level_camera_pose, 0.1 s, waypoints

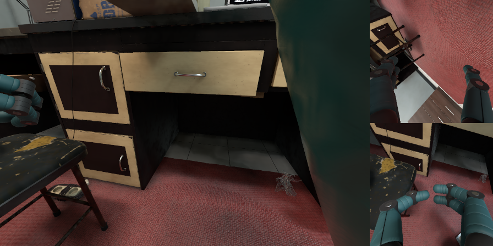R -241 74 196, 9 67 74, 99 -17 3, 6, tips 0 -12 129, 12 11 130, -12 11 130. L -266 407 -274, -40 57 72, -26 68 -68, 126, tips 0 75 145, 12 -74 147, -12 -74 147. Base. Head -34 23. Camera 620, 0 39 92, 100 0 0
R440519299509567574599483503006t500500500i500500500m500500500 L433602181460557572474568432126t500500500i500500500m500500500 B500500500 E500500

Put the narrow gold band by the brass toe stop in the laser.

R447544281522580556592464515006t500499500 L434602181460557572473568432126 B500501500 E500497
